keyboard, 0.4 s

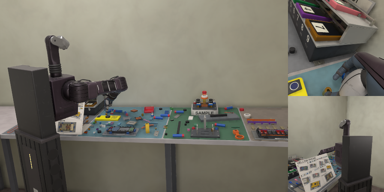R -309 626 2003, -22 97 -10, -42 0 91, 15, tips 13 20 105, 12 59 106, 6 36 62, -8 33 55, -18 33 50. Base. Camera 669, -1 26 97, 100 5 0

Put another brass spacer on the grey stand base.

> d1 f2 x1
